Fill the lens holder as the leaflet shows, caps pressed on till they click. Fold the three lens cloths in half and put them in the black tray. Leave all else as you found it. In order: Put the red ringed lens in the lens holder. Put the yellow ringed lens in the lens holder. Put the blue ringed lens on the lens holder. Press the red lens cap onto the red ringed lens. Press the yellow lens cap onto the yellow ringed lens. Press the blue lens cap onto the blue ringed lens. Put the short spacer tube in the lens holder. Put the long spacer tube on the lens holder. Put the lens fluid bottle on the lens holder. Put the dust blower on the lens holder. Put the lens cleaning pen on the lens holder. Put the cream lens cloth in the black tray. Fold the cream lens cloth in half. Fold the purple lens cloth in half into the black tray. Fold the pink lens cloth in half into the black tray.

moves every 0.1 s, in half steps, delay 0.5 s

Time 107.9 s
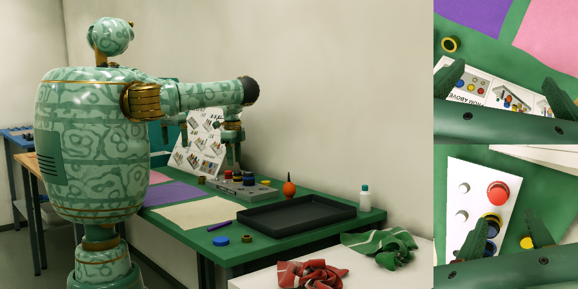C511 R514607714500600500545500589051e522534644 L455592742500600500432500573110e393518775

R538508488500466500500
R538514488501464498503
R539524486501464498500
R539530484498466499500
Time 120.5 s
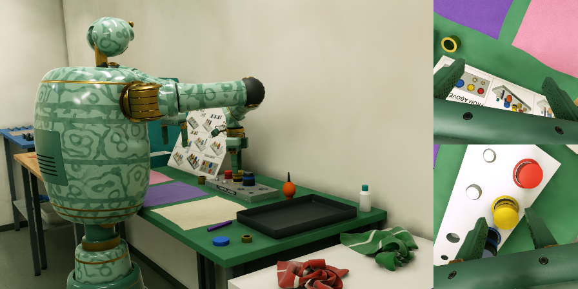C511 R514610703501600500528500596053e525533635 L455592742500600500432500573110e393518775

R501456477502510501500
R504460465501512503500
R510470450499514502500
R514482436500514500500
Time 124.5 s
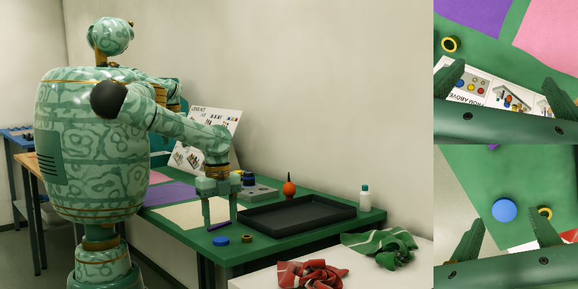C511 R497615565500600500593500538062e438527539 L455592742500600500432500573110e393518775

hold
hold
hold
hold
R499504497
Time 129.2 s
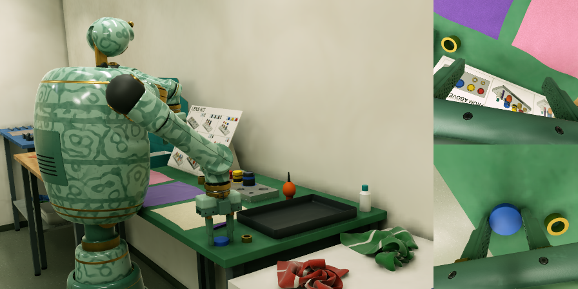C511 R497626563500600500593500538043e447524539 L455592742500600500432500573110e393518775

R500482500e501482503
R502462501
R506444507
R512436518
R521442528500492500500
R530452541502484501500e523486503
R542460559502482501500e545500502
R552466572500482500500e565506501
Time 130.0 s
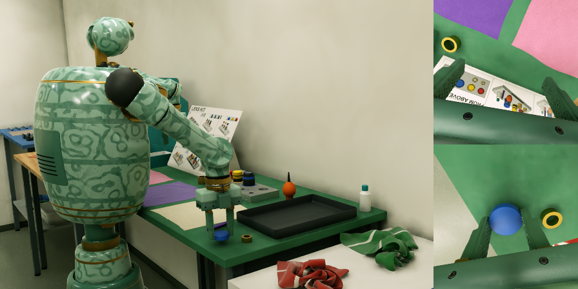C511 R498619563500600500592500538043e446518540 L455592742500600500432500573110e393518775

R554472582500482500500e580512506
R556476583500482500500e587516511
R553480579501482498500e584520516
R546486576503482499500e580522521
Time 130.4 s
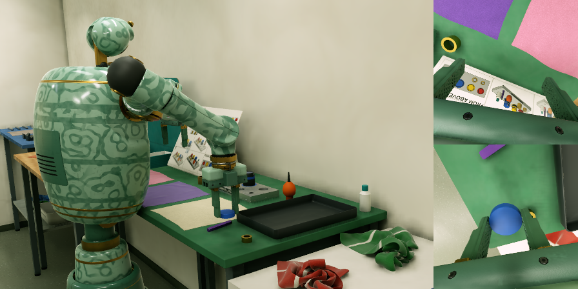C511 R504608572500600500589500546043e451514541 L455592742500600500432500573110e393518775

R535488576502480501500e572524520
R525490580500480500500
R516490585501480498500
R507490590501478498500
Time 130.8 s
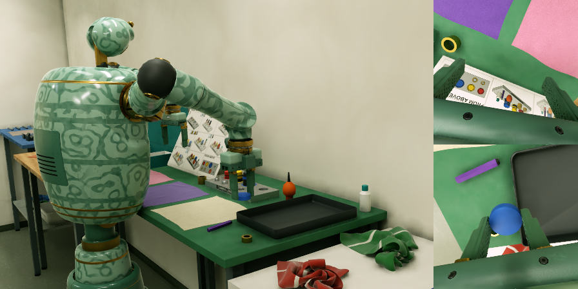C511 R517602590500600500581500558043e470518543 L455592742500600500432500573110e393518775

R502492592500478500500
R499494595500480500500
R497494594500480500500
R497494594503480499500
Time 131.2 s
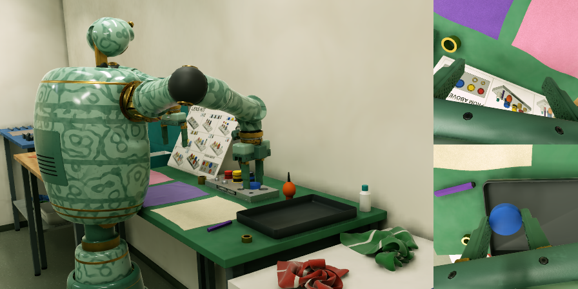C511 R523600608500600500572500570043e486523549 L455592742500600500432500573110e393518775

R500498593503480499500
R500498591500478500500
R500500591500478500500e552538583
R498500592501480498500
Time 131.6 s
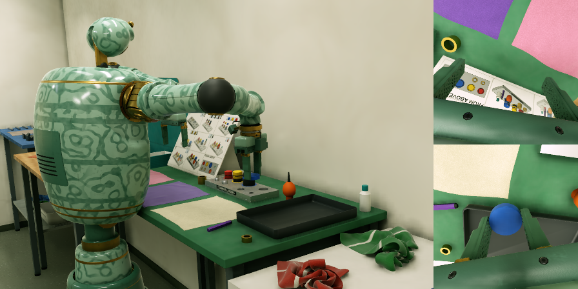C511 R523598629500600500559501580043e503533560 L455592742500600500432500573110e393518775

R496500592501480498500
R496502592502480501500
R498502591502480501500
R500504587501480498500
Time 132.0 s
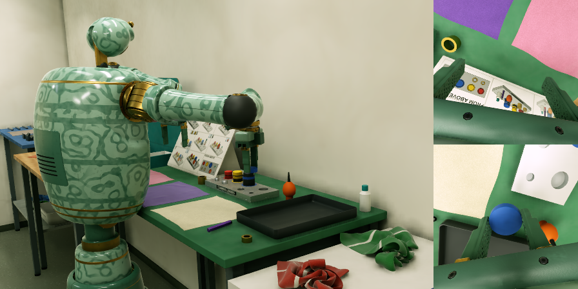C511 R523598649499600500546500589043e516543577 L455592742500600500432500573110e393518775

R501510579501482498500
R503516571500484500500
R505520554502488501500
R505522535503492499500
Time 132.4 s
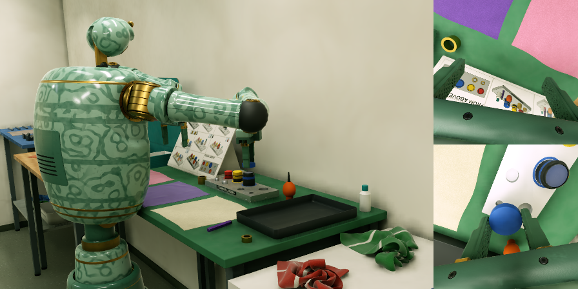C511 R523598669499600500532500595043e524548597 L455592742500600500432500573110e393518775

R503514514
hold
R500498500
hold
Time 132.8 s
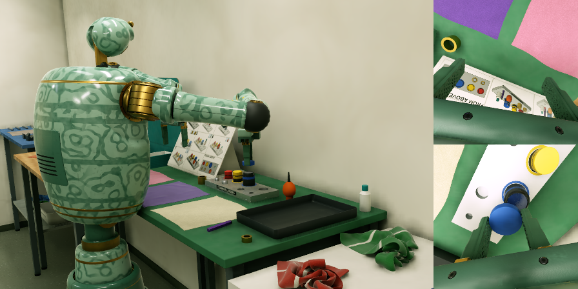C511 R524602685499600500520501598043e526551612 L455592742500600500432500573110e393518775

hold
hold
R496502498
R494504499
R496508500
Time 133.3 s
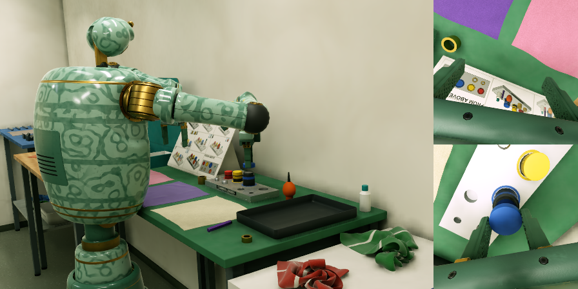C511 R524604687500600500518500598043e526552614 L455592742500600500432500573110e393518775

R497510501
R498510499
R498510499
R498510499
R500510500
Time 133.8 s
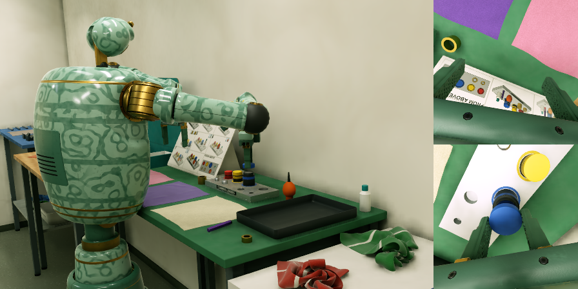C511 R524604687500600501519499598043e525552614 L455592742500600500432500573110e393518775

R500508500
R498506499
R498504499
R499506497
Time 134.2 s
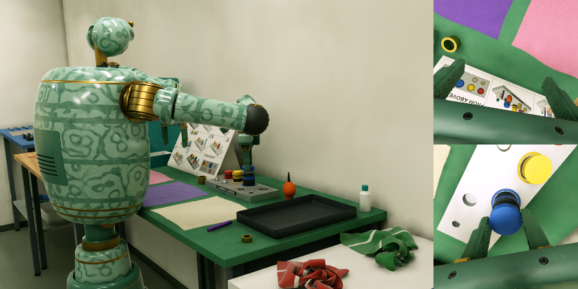C511 R524607687500600500519500598043e525553614 L455592742500600500432500573110e393518775

R501506498
R500504500
R498504499
R498504499
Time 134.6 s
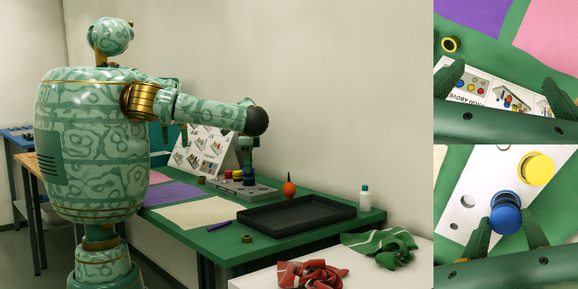C511 R524609687500600500518500598043e525554614 L455592742500600500432500573110e393518775

R500504500
hold
R498502499
R498504499
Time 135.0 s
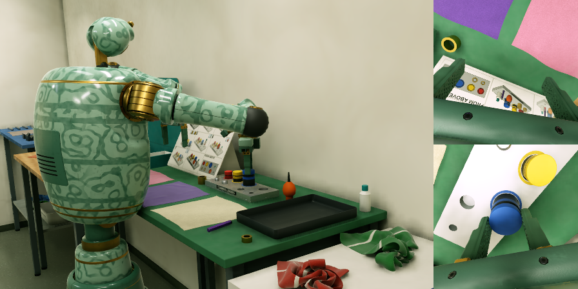C511 R524610687500600500519500598043e525555614 L455592742500600500432500573110e393518775

R498506499
R500500500
hold
hold
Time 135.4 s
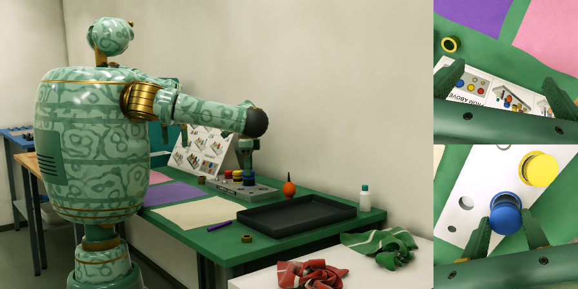C511 R524611687500600501519499598043e525555614 L455592742500600500432500573110e393518775

R498500499
hold
hold
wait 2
R499502497
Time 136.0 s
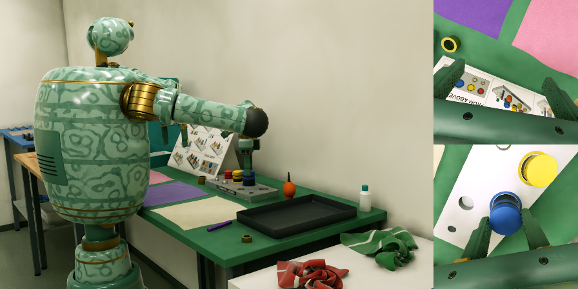C511 R524611687500600500519500598043e525555614 L455592742500600500432500573110e393518775

R499504497
hold
R500506500
R500508500
R500510500
hold
R500512500
R501514498
R499516497
hold
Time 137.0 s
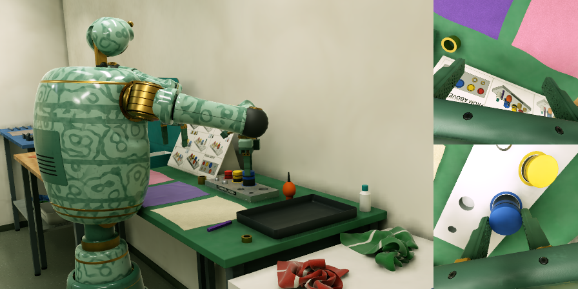C511 R524611687500600501519499598043e525555614 L455592742500600500432500573110e393518775

R499518497
hold
hold
R498518499
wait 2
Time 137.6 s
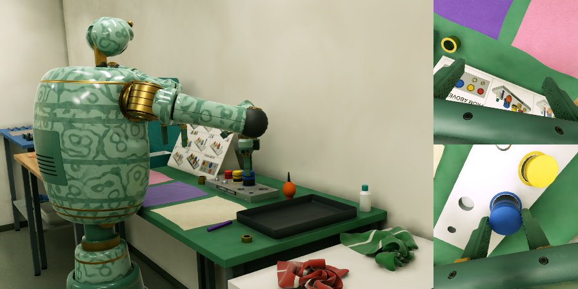C511 R524611687500600501519499598043e525555614 L454592742500600500432500573110e393518775

R498508499
R499502497499500502510
R498500499499500502507
R500498500
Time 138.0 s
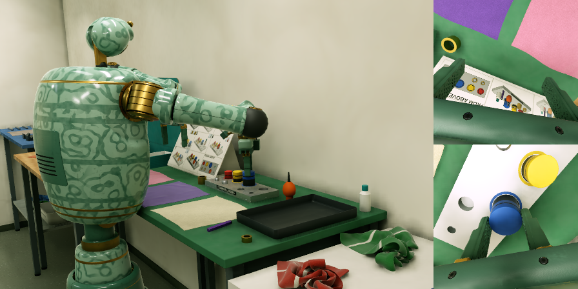C511 R524611687500600501519499598043e525555614 L454592742500600500432500573110e393518775

R500496500
R500496500500500500507
hold
R498494499500500500508
R498480499
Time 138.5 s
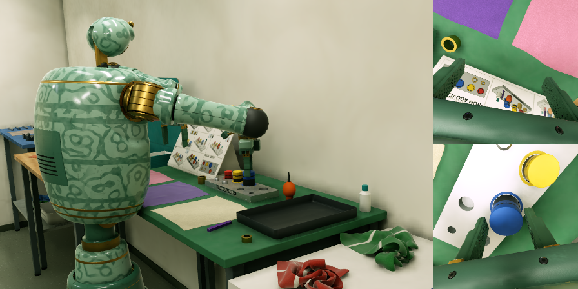C511 R524611687500600500519500598050e525555614 L455592742500600500432500573110e393518775

R500470500
R500478500
hold
hold
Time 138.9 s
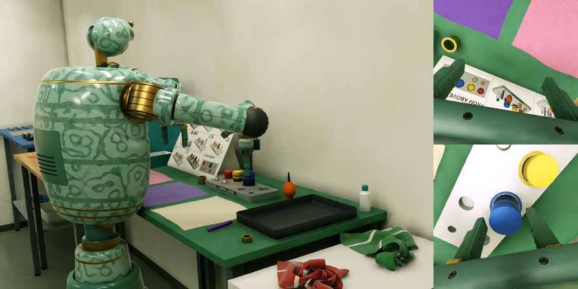C511 R524611687499600500519500598058e525555614 L455592742500600500432500573110e393518775

hold
R498482490501502498500
R498466480501506498500
R499464462500512500500
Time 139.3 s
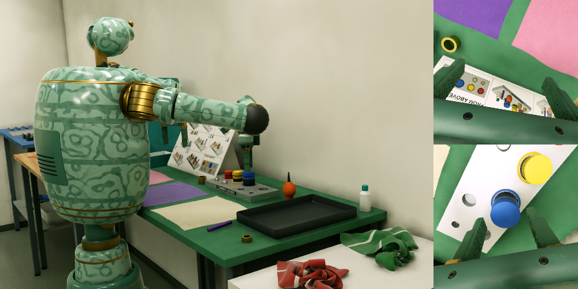C511 R524606687500600500519500598058e525553614 L455592742500600500432500573110e393518775

R498470447500516500500
R497478429500520500500
R497488414497522501497
R499494404497522501500
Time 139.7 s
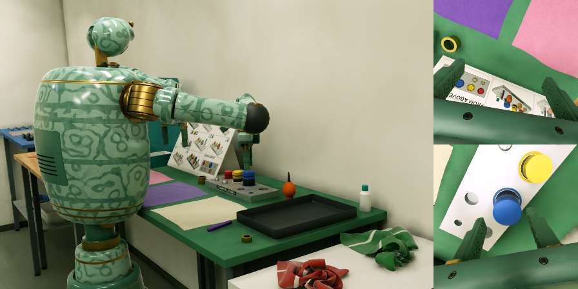C511 R524603685501600501521499598058e526551612 L455592742500600500432500573110e393518775

R500494398500524500500
R499496395500524500500
R501496396499522502500
R501498400499522502500
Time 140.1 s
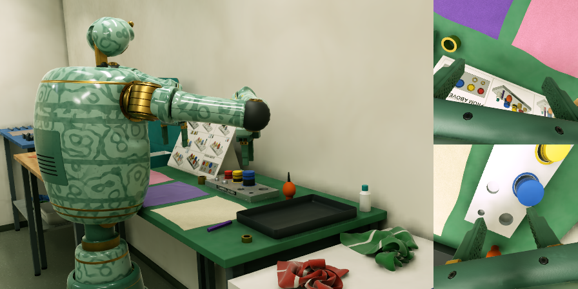C511 R523598671501600500534500594058e524548598 L455592742500600500432500573110e393518775

R500500402498522499497
R500502402498520499500
R502504403499518502500
R504506404499518502500
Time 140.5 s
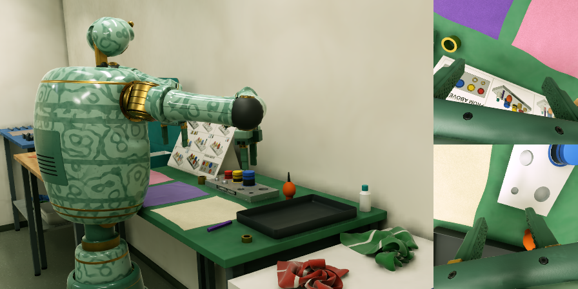C511 R523597648500600501550499586055e515542575 L455592742500600500432500573110e393518775

R505508402500520500500
R502508403500520500500
R499510406500518500500
R496512407498518499500
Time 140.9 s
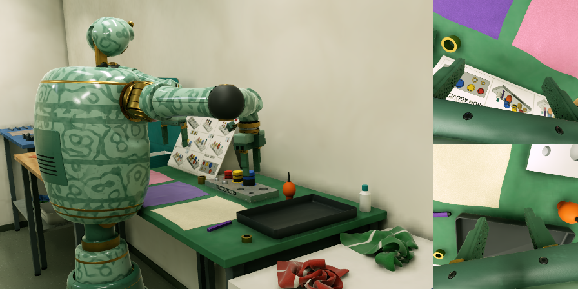C511 R523598627500600500563499578052e501532558 L455592742500600500432500573110e393518775

R493514408498520499497e435480474
R490518411500516500500e440488479
R487522414500514500500e444488483
R483530417500514500500e455490489
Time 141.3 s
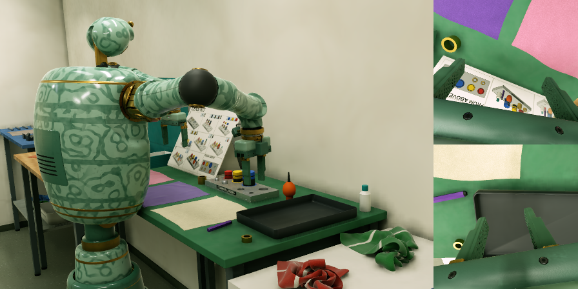C511 R524600605500600501574499568052e485522548 L455592742500600500432500573110e393518775

R480538420500514500500e457496488
R479544422498512499500e465502491
R478546428497510501500e473506493
R482536445499508502500
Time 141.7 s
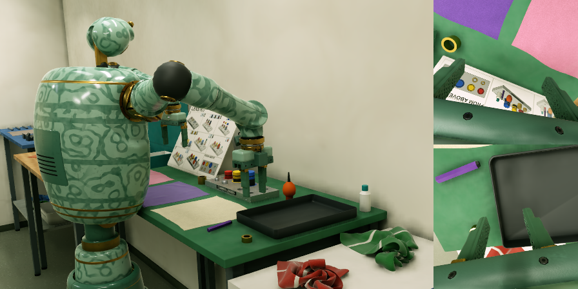C511 R522604586501600501582499557049e471518543 L455592742500600500432500573110e393518775

R487524464500506500500
R491512481
hold
hold
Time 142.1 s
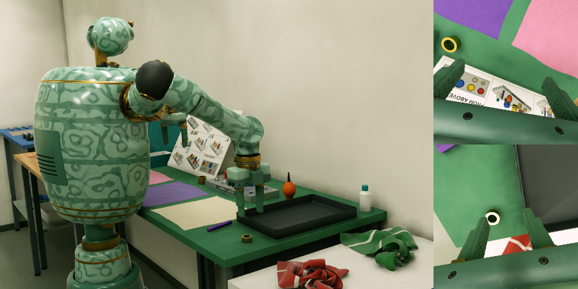C511 R517614569500600500587500550049e463518541 L455592742500600500432500573110e393518775

hold
hold
hold
R499504502
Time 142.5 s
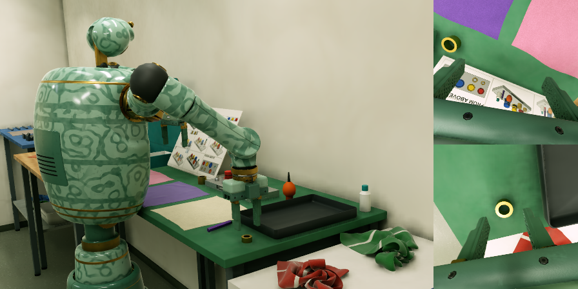C511 R515617564500600500588500547049e461519541 L455592742500600500432500573110e393518775

R499510502500500500497
R500510500
R500510500
R497510501
R497510501
R499510502
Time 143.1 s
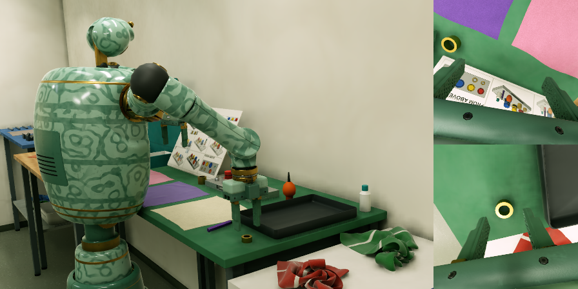C511 R515618564500600500588500547046e462519541 L455592742500600500432500573110e393518775

R499510502500502500497
R497510501500502500497
R498510499
R500510500
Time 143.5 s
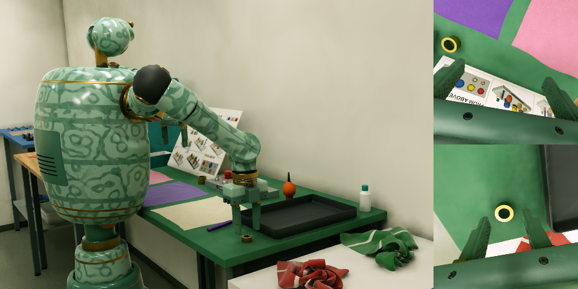C511 R515621564500600500588500547046e463520541 L455592742500600500432500573110e393518775

R499512502
R497512501
R498510499
hold
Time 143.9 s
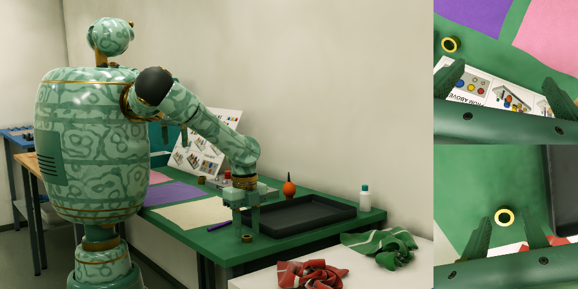C511 R515623564500600500589500547043e464521541 L455592742500600500432500573110e393518775

hold
hold
R499500502500500500492
hold
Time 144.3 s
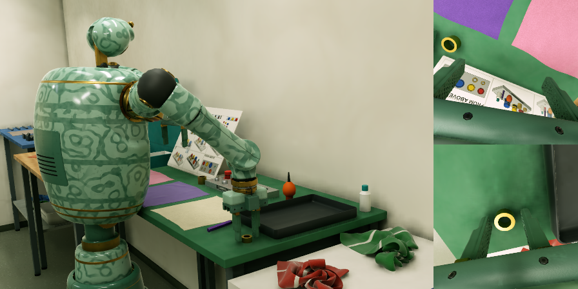C511 R515626565500600500588500547043e465522541 L455592742500600500432500573110e393518775

hold
hold
R500498500500500500495
hold
hold
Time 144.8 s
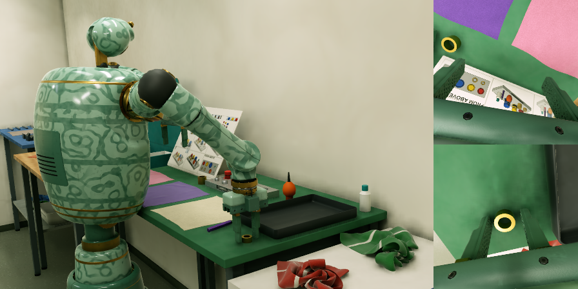C511 R515626565500600500589500547035e466522541 L455592742500600500432500573110e393518775

R498500499500500500496
hold
hold
R500500500500500500490
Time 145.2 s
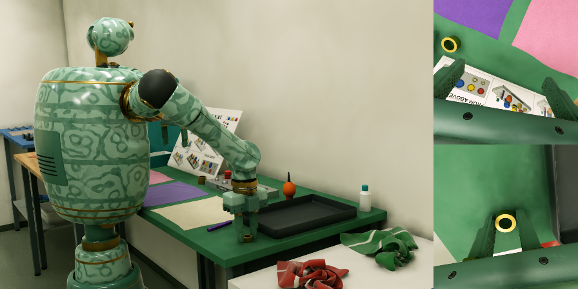C511 R515626565500600500589500547030e466522541 L455592742500600500432500573110e393518775

R500500500500500500490
R500500500500500500490
hold
hold
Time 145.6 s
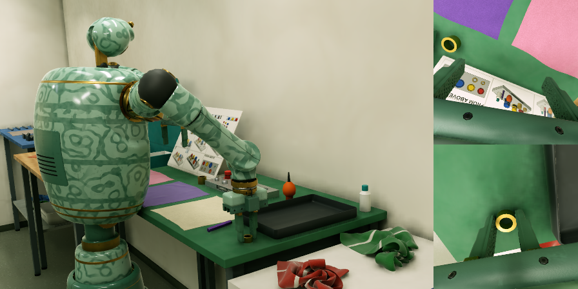C511 R515626565500600500588500547028e465522541 L455592742500600500432500573110e393518775

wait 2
R500482500
R499462502e481486498
R498444506e475478498
R498436514500498500500e476474501
R503444529500492500500e491478505
R508458547500484500500e512486507
R514466569499480502500e534496508
